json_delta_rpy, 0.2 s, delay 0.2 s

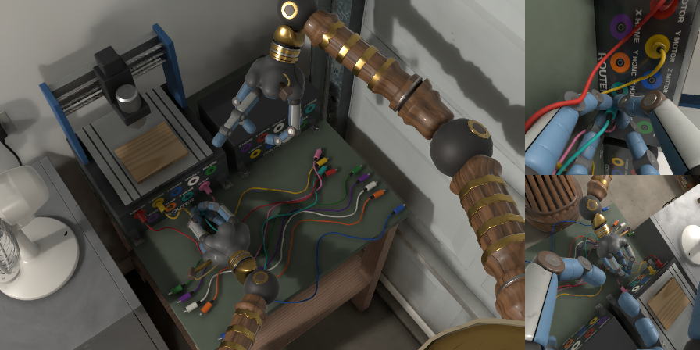R 794 -240 1161, -27 55 -79, 95 27 -14, 32, tips 0 -26 163, 146 0 158, 0 26 163, -146 0 157. L 860 -91 864, 97 -1 -24, 18 70 69, 8, tips 0 14 178, 14 0 178, 0 -14 178, -14 0 179. Base. Camera 158 167 2301, 42 -27 -87, -58 -81 -3

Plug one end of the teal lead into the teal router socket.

{"left": {"position": {"x": 8.4, "y": -0.1, "z": 1.1}, "rotation": {"roll": 0.0, "pitch": 0.0, "yaw": 0.5}, "grip": 0.00}}
